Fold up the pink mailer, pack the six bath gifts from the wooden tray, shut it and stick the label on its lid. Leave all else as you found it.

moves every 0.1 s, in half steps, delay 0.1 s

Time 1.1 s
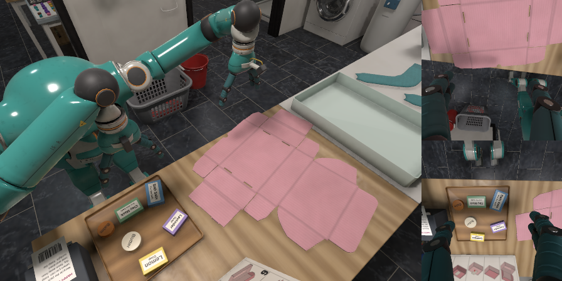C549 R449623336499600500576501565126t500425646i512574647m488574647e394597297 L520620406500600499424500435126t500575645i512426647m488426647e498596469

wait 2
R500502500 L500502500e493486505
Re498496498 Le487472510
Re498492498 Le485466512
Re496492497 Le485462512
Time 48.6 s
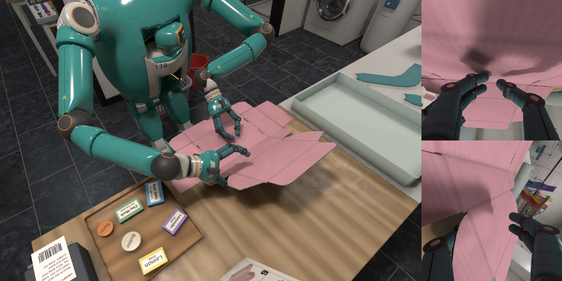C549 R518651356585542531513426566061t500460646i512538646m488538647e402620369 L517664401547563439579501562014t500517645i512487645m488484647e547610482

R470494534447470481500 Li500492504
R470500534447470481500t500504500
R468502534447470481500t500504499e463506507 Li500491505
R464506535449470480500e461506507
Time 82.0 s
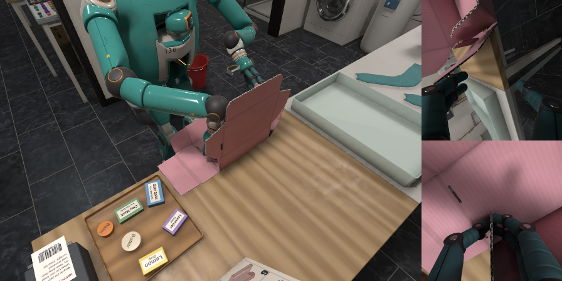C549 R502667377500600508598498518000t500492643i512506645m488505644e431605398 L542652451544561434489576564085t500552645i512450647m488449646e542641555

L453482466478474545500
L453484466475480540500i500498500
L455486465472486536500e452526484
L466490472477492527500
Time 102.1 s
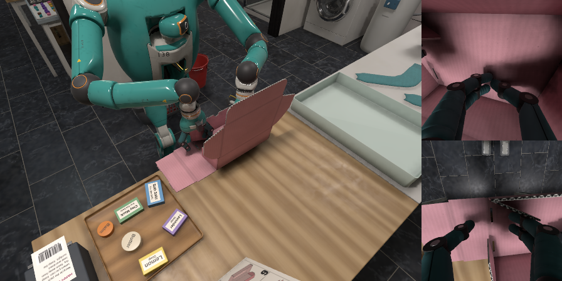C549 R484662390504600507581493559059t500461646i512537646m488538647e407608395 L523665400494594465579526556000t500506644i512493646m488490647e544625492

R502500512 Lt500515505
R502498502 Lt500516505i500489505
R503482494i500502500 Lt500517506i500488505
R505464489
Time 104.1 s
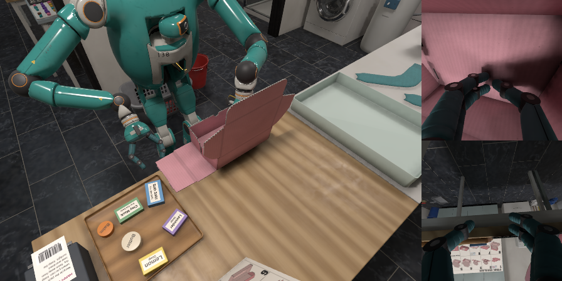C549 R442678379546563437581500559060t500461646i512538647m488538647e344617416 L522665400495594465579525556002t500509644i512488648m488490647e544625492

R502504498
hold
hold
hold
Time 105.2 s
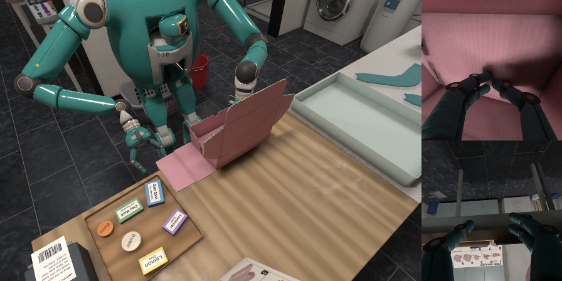C549 R443680376549556433581500559060t500461646i512538647m488538647e344620418 L522665400495594465579525556001t500509644i512490647m488490647e544625492

R526504464482500486500
R517504478489500491500
R511502489
R505498489m500501500 Lt500521507
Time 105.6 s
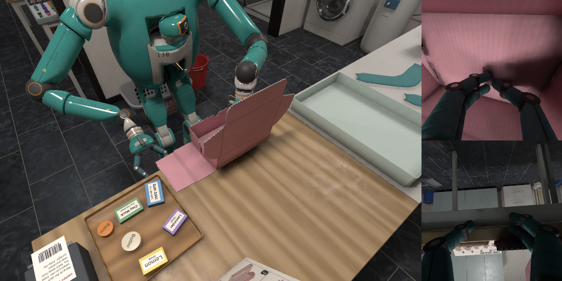C549 R448680370553544428581500559059t500461646i512538647m488537647e347628422 L522665400495594465579525556001t500509644i512490647m488490647e544625492

R501486490500502498500
R498470488501502496500m500501500
R499450490507502491500
R499436492514500486500
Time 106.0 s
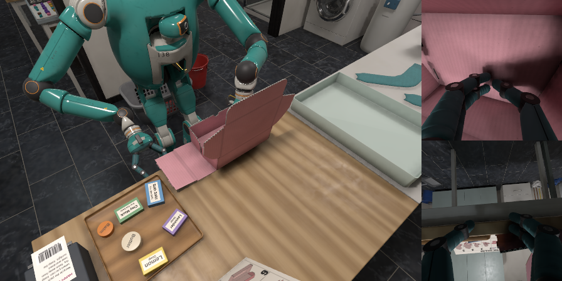C549 R447676369555543428580497559060t500461646i512538647m488538646e346626422 L522665400495594465579525556001t500509644i512490647m488490647e544625492

R503432496525500487500
R508432503533498488500
R519434508537494491500m500500501
R528438513540492495500
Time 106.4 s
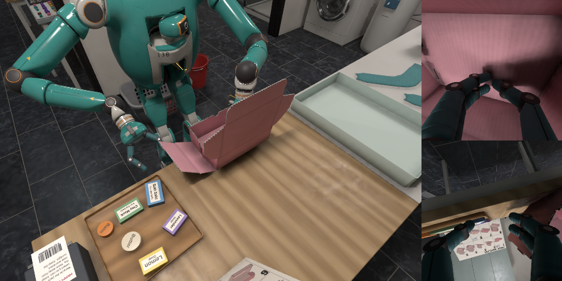C549 R448661369560550438579478558060t500461646i512538647m488538646e341613416 L522665400495594465579525556001t500509644i512490647m488490647e544625492

R536444515538490499500
R540452515536488501500
R546458516534488502500
R551462520533488502500
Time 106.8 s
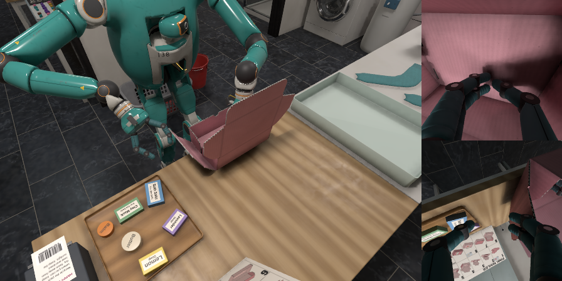C549 R456649372565564458574461555059t500461646i512537647m488537647e345596406 L522665400495594465579525556001t500509644i512490647m488490647e544625492

R555468521533486504500m500500499
R557476519533486508500
R561482516532484510500
R565488516530482514500
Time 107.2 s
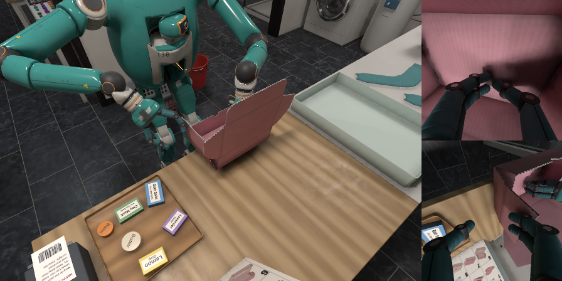C549 R467643377566572478571451552059t500461646i512537647m488537647e355588399 L522665400495594465579525556001t500509644i512490647m488490647e544625492

R567494518521484523500e594498464
R569500517512486533500i500502500e612494465
R563516520499490542500
R555534523488494546500
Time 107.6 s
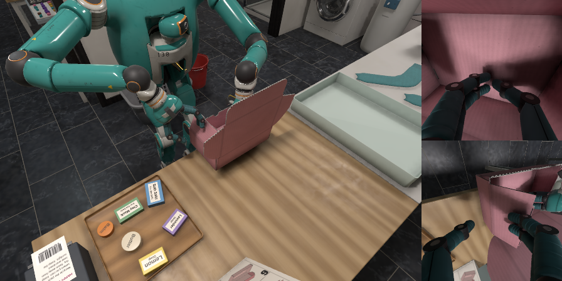C549 R482641382550586499573458553058t500461646i512535646m488537646e375588391 L522665400495594465579525556001t500509644i512490647m488490647e544625492

R542552517483498541500i500504501
R527560509484500530500i500504501
R514550500491500521500i500504501
R507532495496500515500
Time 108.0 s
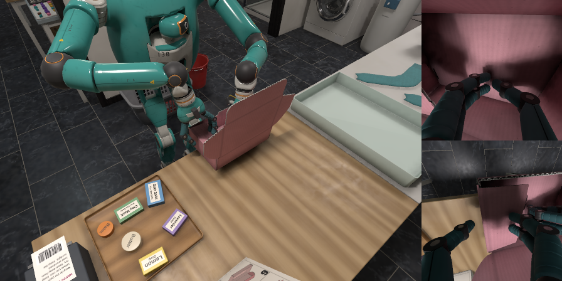C549 R489652386525596491580485559060t500461646i512538647m488537646e398588389 L523665400495594465579525556001t500509644i512490647m488490647e544625492

R505518493
hold
Ri500499500
R500504498i500498500
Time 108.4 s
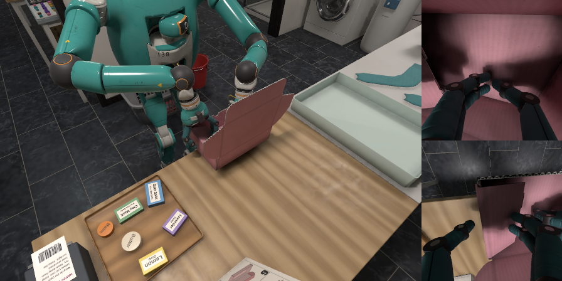C549 R490654385521597490580489559061t500461646i512541647m488537646e403590389 L523665400495594465579525556001t500509644i512490647m488490647e544625492

R500506498
R498514496498502502500i500497500
R493524495497500506500i500496500
R485532492491500509500
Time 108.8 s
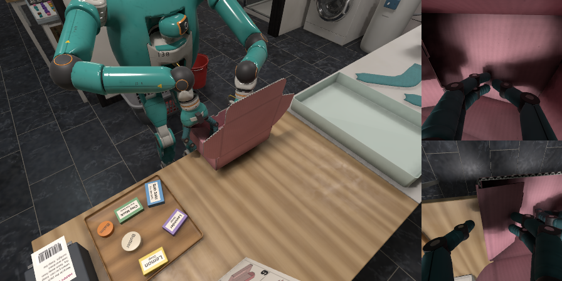C549 R489656385520597489581490558061t500461646i512541647m488537646e403590389 L523665400495594465579525556001t500509644i512490647m488490647e544625492

R477534493485500512500i500495500
R482530500487500508500
R495522505492500501500i500495500
R500512502496500499500
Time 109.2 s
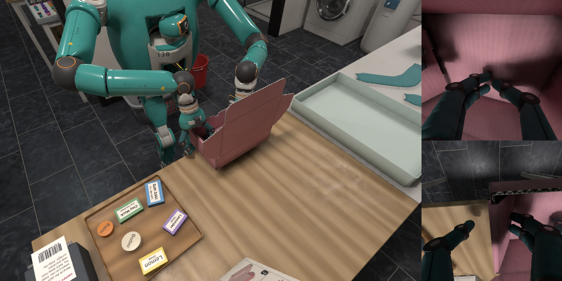C549 R486661384515597481581499559060t500461646i512539647m488538646e403592390 L523665400495594465579525556001t500509644i512490647m488490647e544625492

Ri500496500
hold
hold
Rt500519500i500502500m500485501
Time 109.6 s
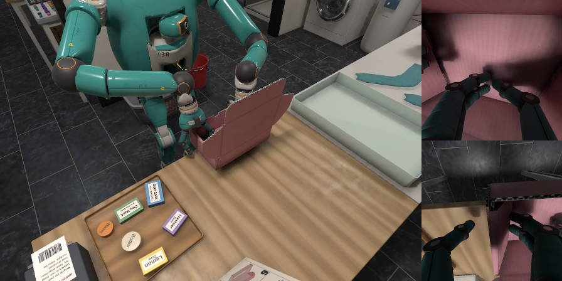C549 R486662384516597479581500559060t500461646i512538647m488538646e403592390 L523665400495594465579525556001t500509644i512490647m488490647e544625492

Rt500519501i500492500m500487502
Rt500520501i500484501m500488503
Rt500516499i500484500m500488502
Rt500511499m500487501
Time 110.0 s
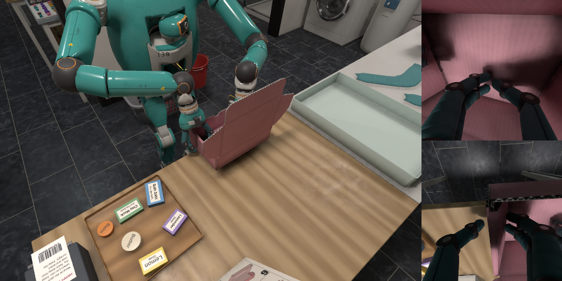C549 R486662385515597479581500559032t500480647i512530648m488529649e403592390 L523665400495594465579525556001t500509644i512490647m488490647e544625492

Ri500491499m500486499
Ri500491499
Rt500502500i500490499
Rt500504499
Rt500506498 Lt500521506
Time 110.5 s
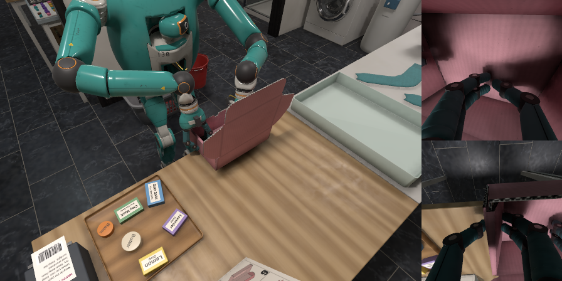C549 R486662385516597479580499559019t500487646i512524648m488523651e403592390 L523665400495594465579525556001t500509644i512490647m488490647e544625492

Rt500507497m500490498
hold
Rt500512495m500494496
Rt500522487i500481496m500481494
Rm500481494
hold
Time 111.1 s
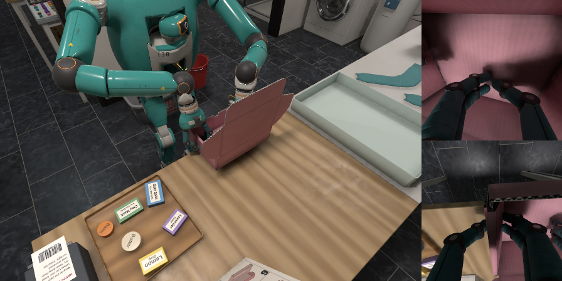C549 R486662385516597480581499559016t500490645i512524649m488523650e403592390 L523665400495594465579525556001t500509644i512490647m488490647e544625492

hold
hold
Rm500485495
hold
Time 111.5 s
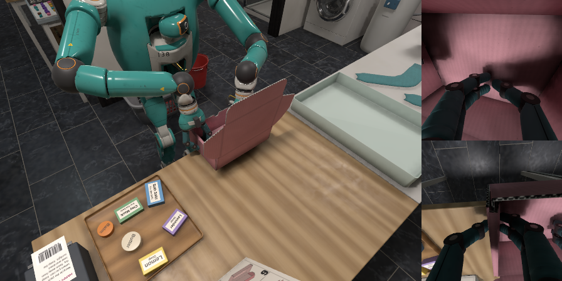C549 R486663384516597480581499559011t500491644i512520649m488519649e402592390 L523665400495594465579525556001t500509644i512490647m488490647e544625492

Lt500521507
hold
hold
hold
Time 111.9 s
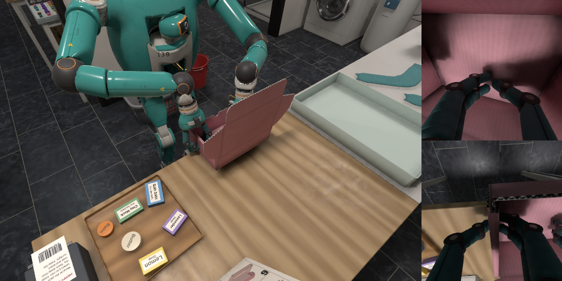C549 R485663384516597480581499559009t500492644i512518648m488518649e402593390 L523665400495594465579525556001t500509644i512490647m488490647e544625492

Rt500514492i500491497m500491496
Rt500518490i500480492m500481492
hold
Ri500482493m500483493
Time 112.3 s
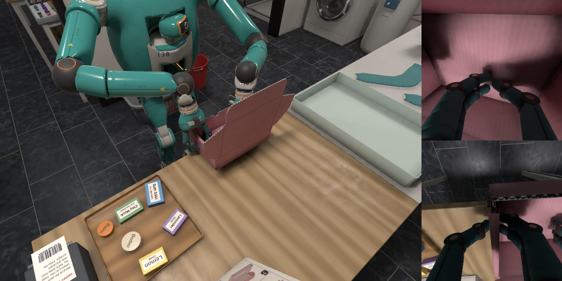C549 R485663384515597479581500559004t500493643i512515647m488515647e403593390 L523665400495594465579525556001t500509644i512490647m488490647e544625492

Rt500517490i500486494
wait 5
Rt500492504i500493500m500492499
Rt500488505i500489499m500489498
Rt500486506i500487499m500485497
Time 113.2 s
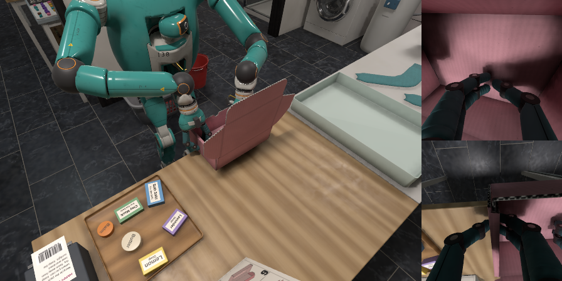C549 R486662384516597479581500559006t500490645i512513647m488513647e403593390 L522665400495594465579525556002t500509644i512490647m488490647e544625492

Rt500490504i500485497m500484496
Rt500502500i500486496m500485495
Rt500508497i500489494m500488494
hold
